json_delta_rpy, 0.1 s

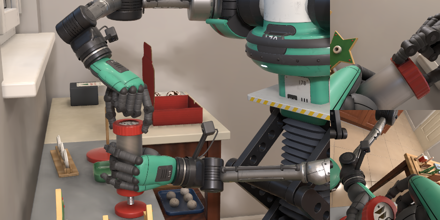R 488 -35 189, 1 -1 -100, -51 86 -1, 37, tips 15 12 124, 16 83 125, 6 45 63, -10 43 55, -22 42 51. L 512 -69 128, 54 -82 19, -82 -56 -10, 6, tips 22 -26 126, 25 -56 122, 6 -37 103, -10 -35 100, -28 -75 110. Camera 967 813 453, -54 -81 -24, -83 56 -1

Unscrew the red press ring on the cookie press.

{"right": {"rotation": {"roll": 0.0, "pitch": -0.3, "yaw": 11.4}, "grip": 0.22}, "left": {"grip": 0.00}}
